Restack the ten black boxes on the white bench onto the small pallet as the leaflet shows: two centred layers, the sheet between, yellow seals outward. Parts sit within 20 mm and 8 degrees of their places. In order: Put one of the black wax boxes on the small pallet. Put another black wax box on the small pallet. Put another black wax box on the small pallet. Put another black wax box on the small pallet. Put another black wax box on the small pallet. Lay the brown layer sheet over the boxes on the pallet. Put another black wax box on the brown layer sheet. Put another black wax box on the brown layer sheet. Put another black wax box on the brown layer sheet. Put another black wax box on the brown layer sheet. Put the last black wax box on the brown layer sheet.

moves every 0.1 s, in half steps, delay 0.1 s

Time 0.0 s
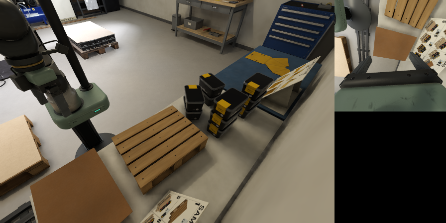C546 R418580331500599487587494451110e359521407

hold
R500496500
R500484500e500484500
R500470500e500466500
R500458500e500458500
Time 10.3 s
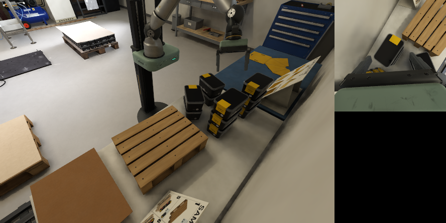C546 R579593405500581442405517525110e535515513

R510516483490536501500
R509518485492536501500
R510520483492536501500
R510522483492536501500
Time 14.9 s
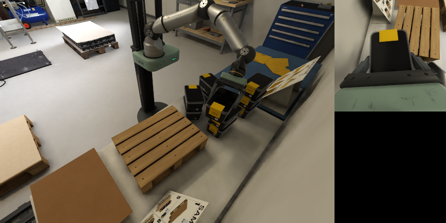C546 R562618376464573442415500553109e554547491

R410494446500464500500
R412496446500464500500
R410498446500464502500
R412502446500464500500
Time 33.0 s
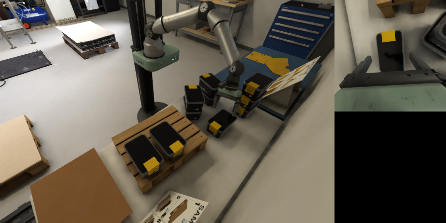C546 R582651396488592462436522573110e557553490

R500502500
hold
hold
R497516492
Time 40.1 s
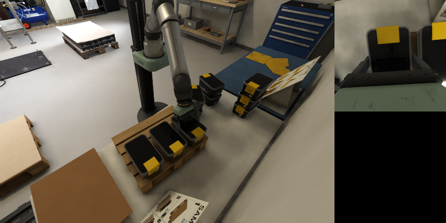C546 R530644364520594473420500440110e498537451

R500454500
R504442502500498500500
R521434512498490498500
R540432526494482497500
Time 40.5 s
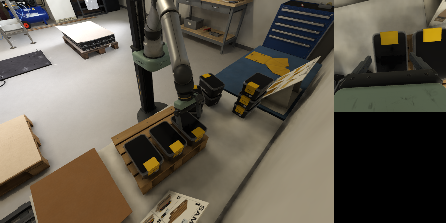C546 R532632365522594473422500437110e497531456

R557446537492474497500
R572460545490466497500e507468531
R576472547490464497500
R580478549490464495500
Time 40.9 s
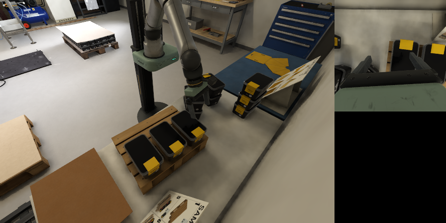C546 R547622375530591472440496420110e498523463

R576480547491464493500
R576482549491464493500
R578480549491464493500
R578482551493464491500
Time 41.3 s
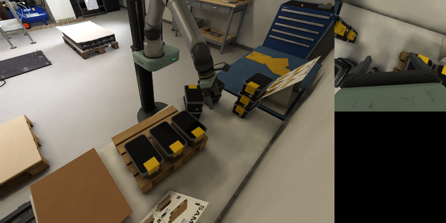C546 R566617387544587476467491406110e497521465

R574482549493466491500
R574482549495466491500
R578480551495464490500
R576482549495464490500
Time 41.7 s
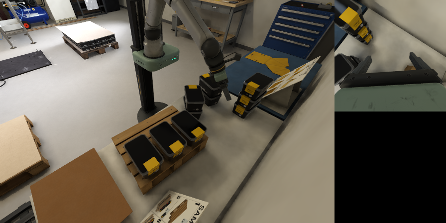C546 R581614397553583485489488401110e496521464

R574480551495464490500
R576480553495464490500
R572482551497464490500
R574480551497464490500
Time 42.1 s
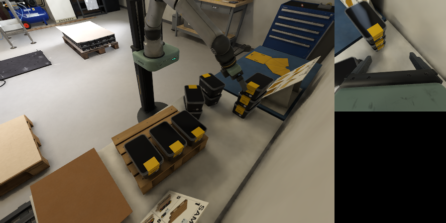C546 R600609410563578500519484403110e497525461

R574482553499466490500
R572482553499464488500
R570482550499464488500
R570484550501466488500
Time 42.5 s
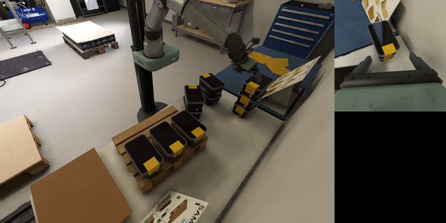C546 R614605420567573515541481411110e502532457

R571492555501464488500
R566502548501466490500
R551516537501474492500
R532528525501484494500
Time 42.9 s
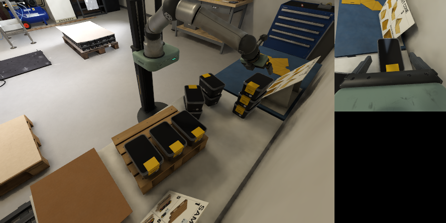C546 R628606430566568532560478423110e512543453

R515524513500492496500
R506514505
hold
R500502500
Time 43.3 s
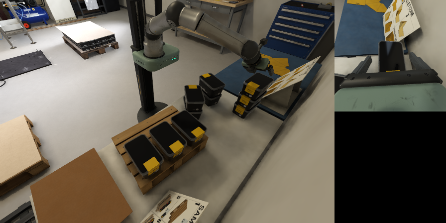C546 R630609432566567534562477425110e513546452

hold
hold
R512518503
R522536506
R524546504
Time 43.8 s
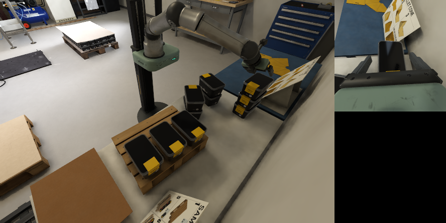C546 R631612433566567534562477425110e516549451

R518546500
R515536493502500502500
R513524491506500505500
R507520491511500509500
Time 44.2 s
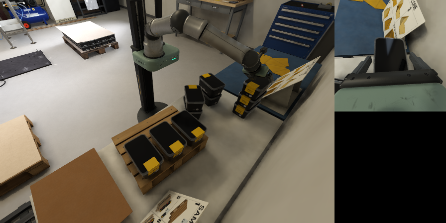C546 R636621432565567535563479425110e521556451

R505522492517500514500
R504528496519500516500
R502528498517500516500
R502518500511500509500
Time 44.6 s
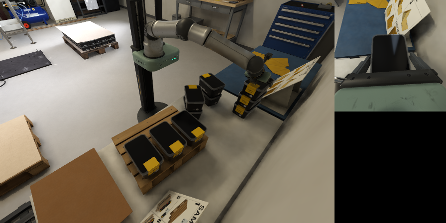C546 R636626431557569545565496424110e529566452

hold
hold
R500500500500500500480
hold
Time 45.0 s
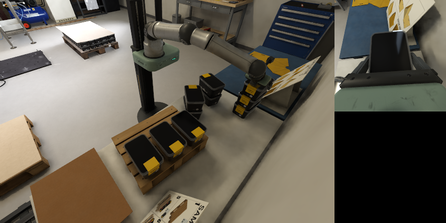C546 R636627431556569547565500424110e530568452

hold
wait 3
R500488500
R500476500
R500466500
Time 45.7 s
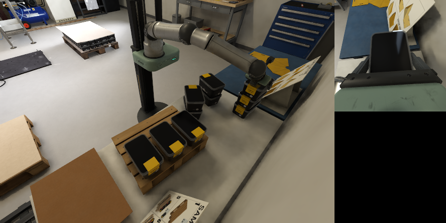C546 R636627431555569547565500424109e530567452

R500466500
R498476498
hold
hold
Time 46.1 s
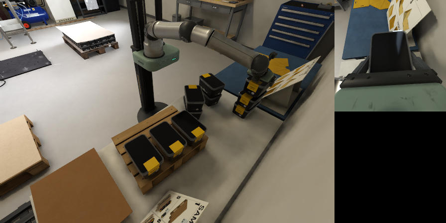C546 R636622431555569547565500424109e530565453

R500496500
hold
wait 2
R500494500
hold
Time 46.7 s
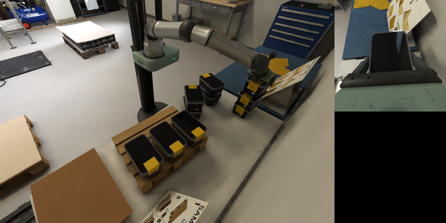C546 R637621431555569547565500424109e530565453

hold
hold
B500497500
R498496500 B500489500
B500478500
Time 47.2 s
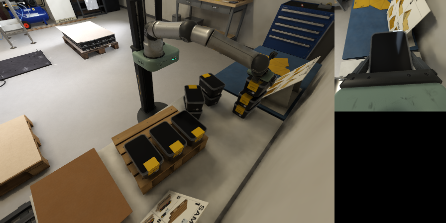C546 R635621430555569547565500424109e529565452

B501467500
B501458499
B500450499
B500443499
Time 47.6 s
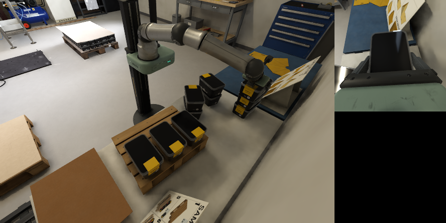C546 R622621417555569547564500424109e515565439

B500438500
B501436500
B501436499
B500438499
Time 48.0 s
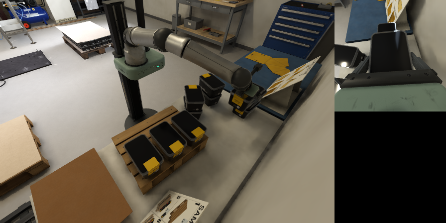C546 R598621395556569547564500423109e494565420

B500442500
B501447500
B501454499
B500463499
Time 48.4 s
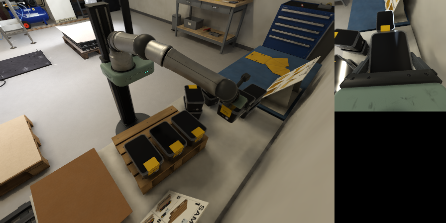C546 R583621380556569547564500423109e477565403

B500473500
B500483500
hold
hold
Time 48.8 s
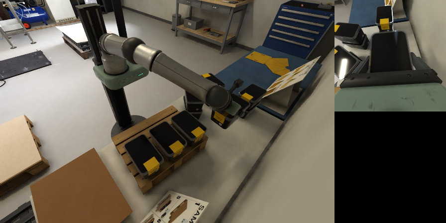C546 R577621374556569547564500423109e470565397

hold
hold
hold
hold
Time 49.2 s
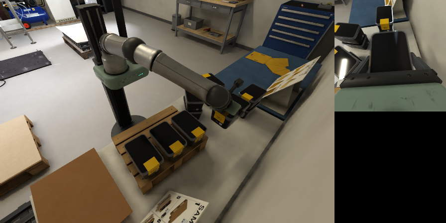C546 R577621375556569547564500423109e471565398

R496496500
R482494498
R464492497
R436488494
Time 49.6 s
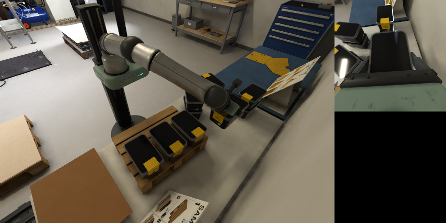C546 R573621374556569546564500423109e467561396

R410488492
R394488491500502500500
R392490492
R392490492
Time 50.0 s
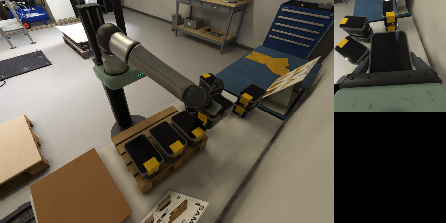C546 R552619373557569545563500422109e447549392

R392490492502500500500
R390490492
R390490490
R392490490500500500500
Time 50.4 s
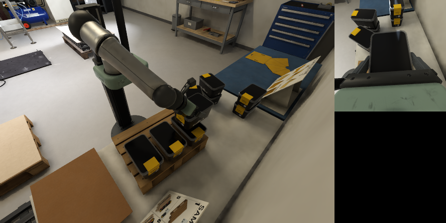C546 R528618371557569545563500422109e428540392

R392490492500502500500
R390490492
R390490490
R392490490
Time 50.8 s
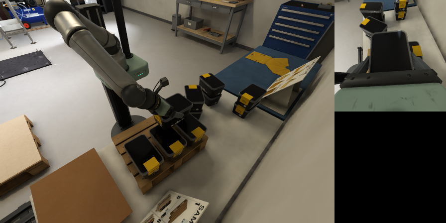C546 R504617369557569545562500421109e411534396

R392490490
R392492490502502498500
R392496490
R394508491
